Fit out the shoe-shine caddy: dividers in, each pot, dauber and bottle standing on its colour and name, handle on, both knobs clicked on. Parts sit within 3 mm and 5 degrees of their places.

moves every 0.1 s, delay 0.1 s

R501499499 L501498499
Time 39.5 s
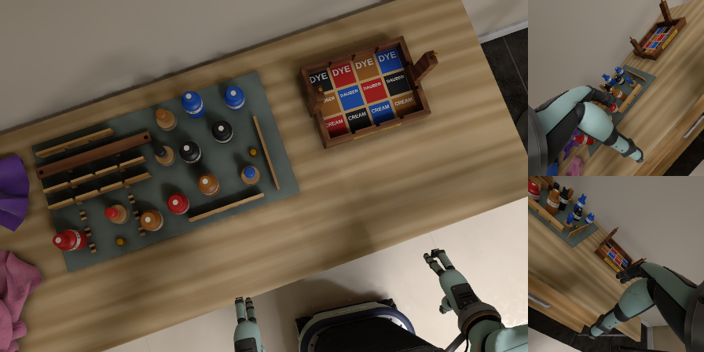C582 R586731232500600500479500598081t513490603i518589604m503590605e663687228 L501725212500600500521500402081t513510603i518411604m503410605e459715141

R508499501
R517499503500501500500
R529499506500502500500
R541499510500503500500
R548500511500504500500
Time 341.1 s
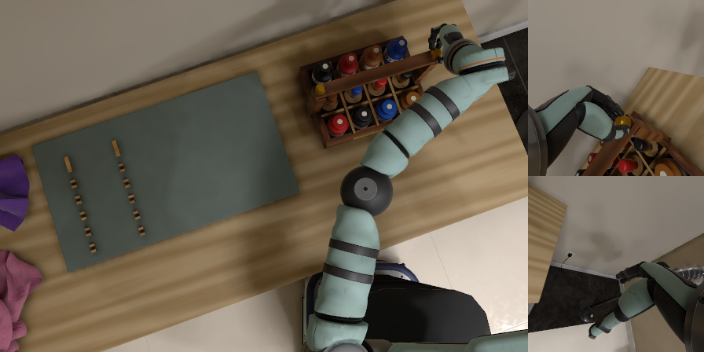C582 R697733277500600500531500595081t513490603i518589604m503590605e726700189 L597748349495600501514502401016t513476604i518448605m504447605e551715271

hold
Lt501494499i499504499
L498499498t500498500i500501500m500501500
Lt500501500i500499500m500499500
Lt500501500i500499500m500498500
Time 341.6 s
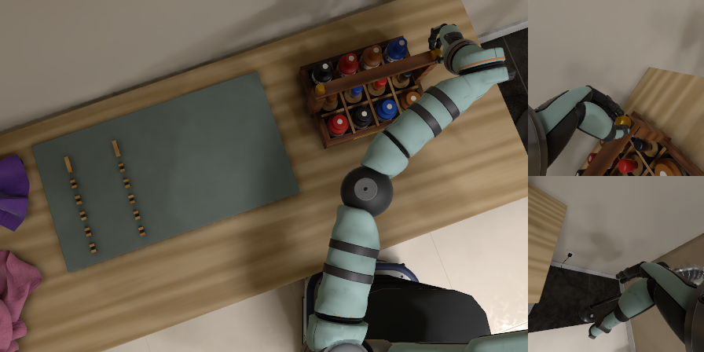C582 R696733277500600500530500595081t513490603i518589604m503590605e726700189 L597748349495600501514502401017t513477605i518447606m504447605e551715271

Lt500502500i500498500m500498500
Lt500503500i500498500m500497500
Lt500505500i500494500m500495500
Lt500503500
Lt500501500
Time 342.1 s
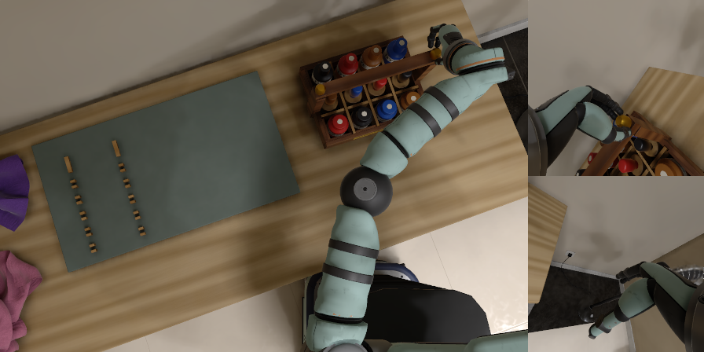C582 R696733277500600500530500595081t513490603i518589604m503590605e726700189 L597748349495600501514502401027t513481605i518442606m504442605e551715271

hold
L499498498
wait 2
L499495498499500497500
L499492497499500495500t500496500i499504500m500503500
L498491497499500496500t500493500i499506500m500505500
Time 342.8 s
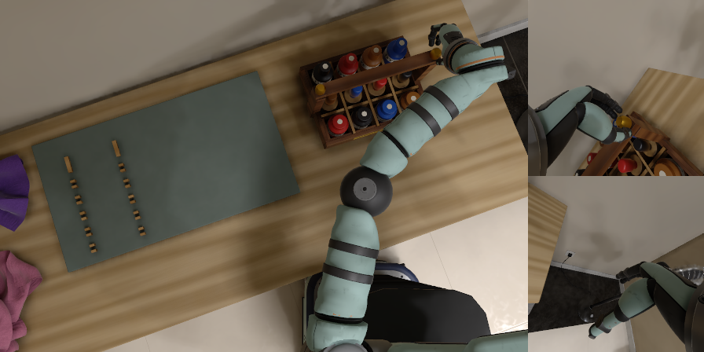C582 R696733277500600500530500595081t513490603i518589604m503590605e726700189 L597747349499600500514501401027t513481605i518441606m504441605e550715272

L498492498i500506500m500505500
L498493499t500495500i500507500m500505500
L499494498t500495500i500506500m500505500
L499495498t500495500i500506500m500505500
Li500503500
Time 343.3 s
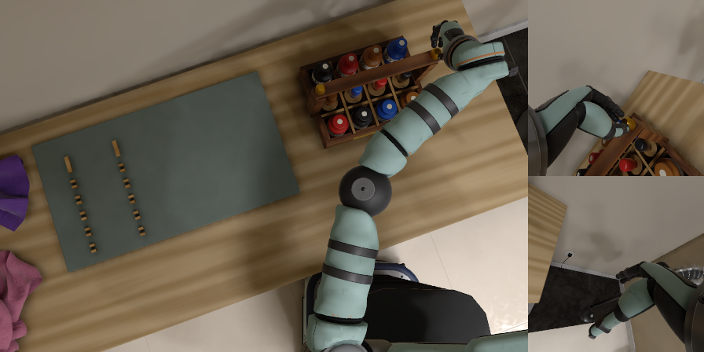C582 R696733277500600500531500595081t513490603i518589604m503590605e726700189 L597744349500600500514500401010t513472605i518451606m504449606e550714272

Lt501488496i500510497m500505498
L499499498t499498500i500501500m500502500
L499501498t499500500
L499504498
L498506498i500499500
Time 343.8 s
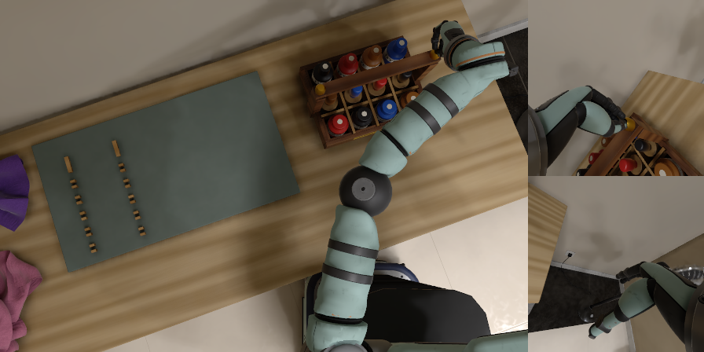C582 R696733277500600500530500595081t513490603i518589604m503590605e726700189 L597745349500600500514500401003t513468604i518453606m504452605e550714272

L498507498m500501500
L499510498
L499512498
Lt500501501
L499511499m500503500
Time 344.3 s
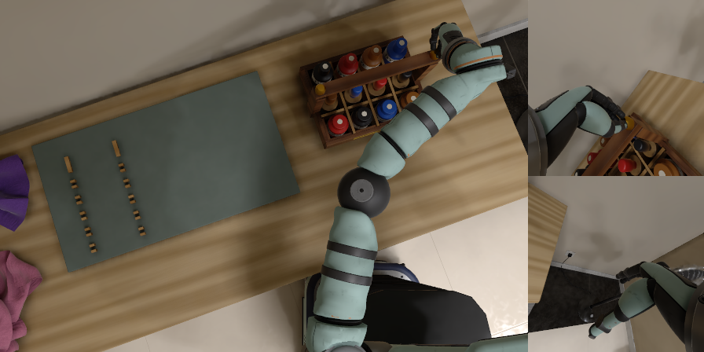C582 R696733276500600500531500595081t513490603i518589604m503590605e726700190 L597746349500600501514501401004t513468604i518452606m504451605e549715272

Lt500502501m500504500
hold
Lt499502500
L500508499m500505499
L500504498i499501499
L499500498
L499497498t499503500i500497499m500501499
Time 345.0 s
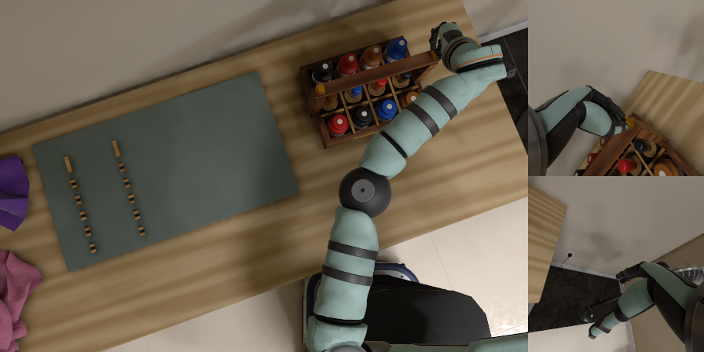C582 R696733277500600500531500595081t513490603i518589604m503590605e726700190 L597746349500600500514500401006t513470605i517453605m503452605e550715272

L499495497t500509500i500490500m500494500
L499493497t500513500i500486500m500488500
Lt500509500i500490501
Lt500504500
L499501498
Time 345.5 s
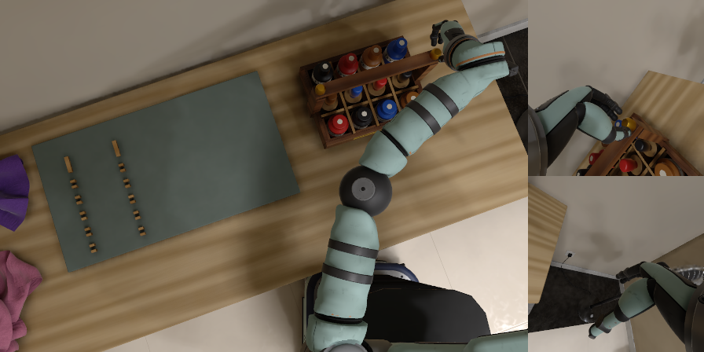C582 R696732277500600500530500595081t513490603i518589604m503590605e726700189 L597744349500600500514500401028t512482605i517440605m503442605e550714271

L499503498t500499500
L498504498
L498505498i500501500
L499506498
L499506498
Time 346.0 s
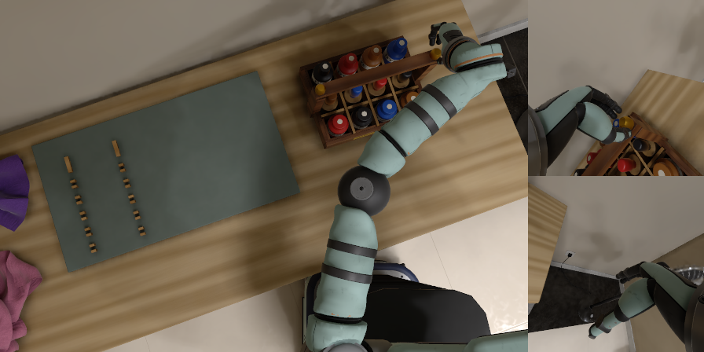C582 R696733277500600500530500595081t513490603i518589604m503590605e726700189 L597747349500600500514500401028t512481605i517440605m503441605e549716272

L498505498
L498504498
hold
hold
Lt500496500i500503500m500503500
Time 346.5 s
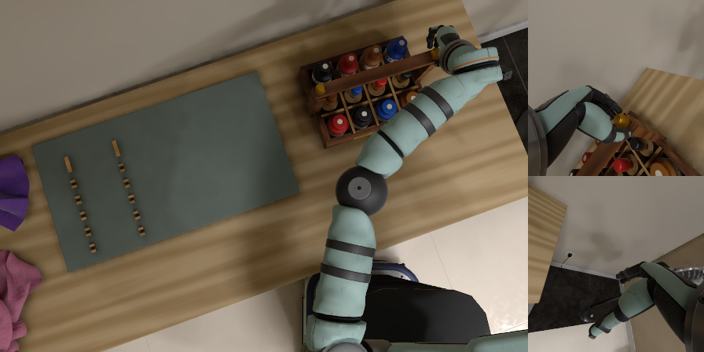C582 R696733277500600500530500595081t513490603i518589604m503590605e726700189 L597750349500600500514500401028t512481605i517441605m503441605e549717272

Lt500494500i500505500m500505500
Lt500494500i500505500m500505500
Lt500495500i500505500m500506500
Lt500495500i500506500m500506500
Lt500498500i500502500m500501500
Lt500496499i500502499
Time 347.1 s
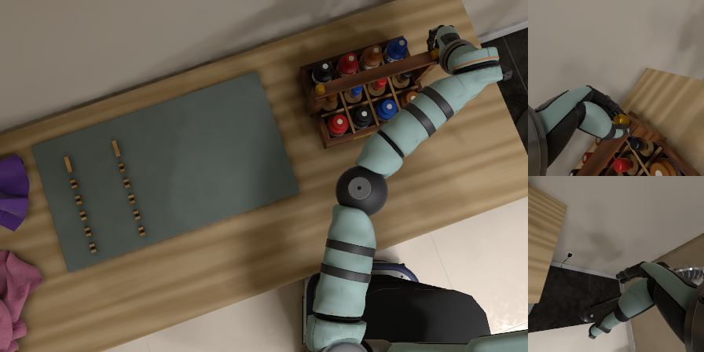C582 R696733277500600500530500595081t513490603i518589604m503590605e726700189 L597749349500600500514500401017t513475605i518446606m503446606e549717272

L499498498
L499497498m501501499
L499495498
L499494498
hold
L498497498
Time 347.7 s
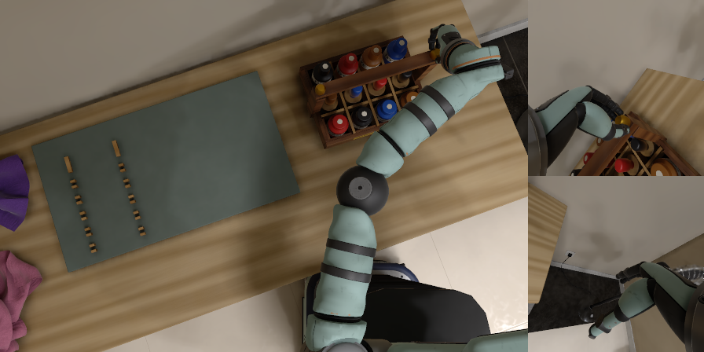C582 R696733277500600500530500595081t513490603i518589604m503590605e726700189 L597748349500600500514500401017t513475605i518446606m504446606e549716272

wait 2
Lt500498500i500501500
Lt499500500i499500500m500500501
Lt500501500i500499500m500499500
Lt500502500i500498500m500498500
Lt500502500i500497500m500497500
Lt500503500i500497500m500496500
Lt500505500i500496500m500496500
Lt500504499m500497499
Lt500502499
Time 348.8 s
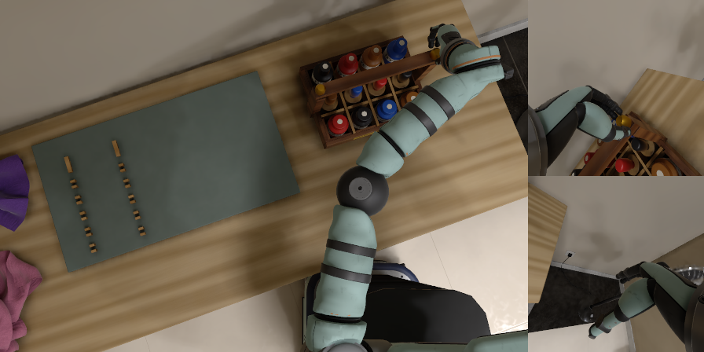C582 R696733277500600500530500595081t513490603i518589604m503590605e726700189 L597748349500600500514500401027t512480605i517441606m504441606e549716272

L499498498i500500499
Li500501500
hold
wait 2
L498491498t500505500i500494500m500495500
L499483498t500511500i500488500m500489500
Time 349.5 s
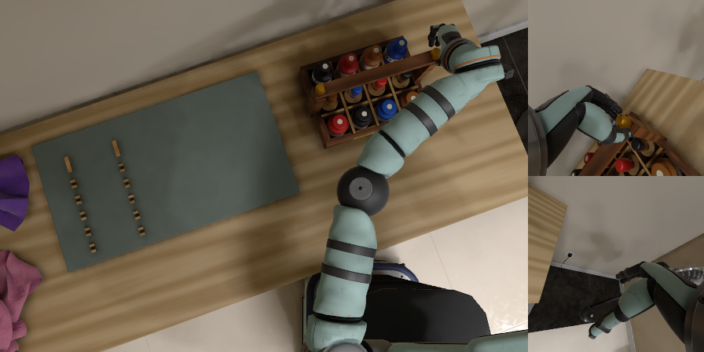C582 R696733277500600500530500595081t513490603i518589604m503590605e726700189 L597748349500600500514500401029t512482604i517441606m504440605e549715272

L499482497t500516500i500484499m500484500
L500483496t500518500i500482499m500482500
L504485491t500519499i500485500m500482500e503490499
L510486484t501515499i500488500m500486500
L517491475i500492499
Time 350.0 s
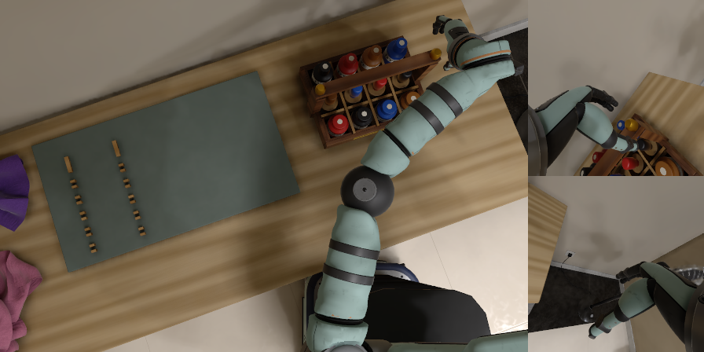C582 R696733277500600500531500595081t513490603i518589604m503590605e726700189 L599739347500600500514500401077t512505604i518416606m504416606e550711271

L523497467
L526499463
L527499462
L526500463
L524500467
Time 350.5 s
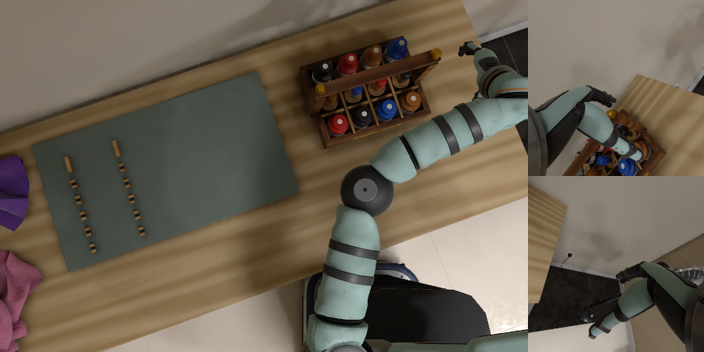C582 R696733277500600500531500595081t513490603i518589604m503590605e726700189 L613738329500600500514500401081t513511603i518411604m504411605e551711271

L518499475
L511498483
L505498491
hold
hold
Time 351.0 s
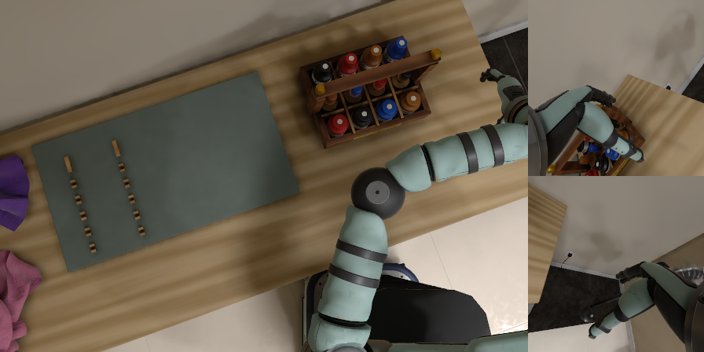C582 R696733277500600500530500595081t513490603i518589604m503590605e726700190 L621739320500600500514500401081t513511603i518411604m504411605e555711270

hold
hold
hold
hold
hold
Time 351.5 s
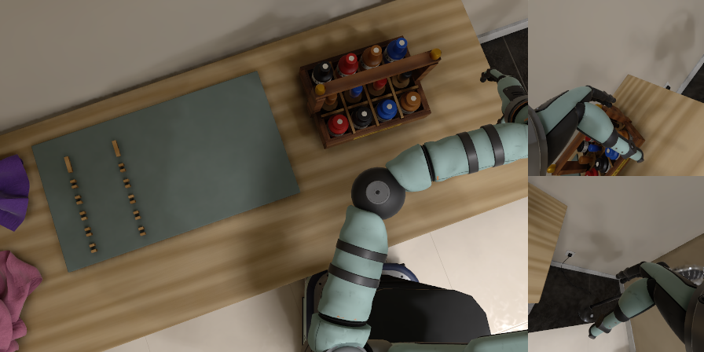C582 R696733277500600500530500595081t513490603i518589604m503590605e726700190 L621739320500600500514500401081t513511603i518411604m504411605e555711270

hold
hold
hold
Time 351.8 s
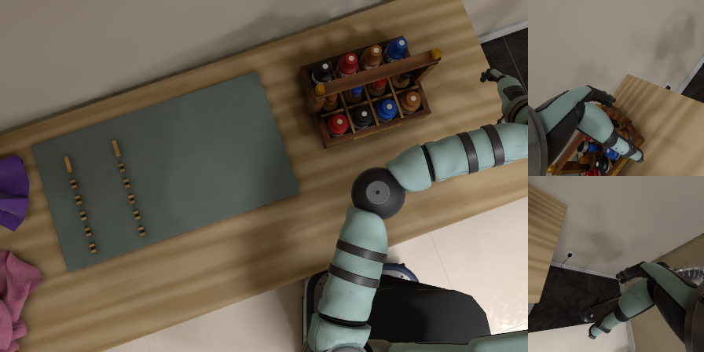C582 R696733277500600500531500595081t513490603i518589604m503590605e726700190 L621739320500600500514500401081t513511603i518411604m504411605e555711270

hold
hold
hold
hold
hold
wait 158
done
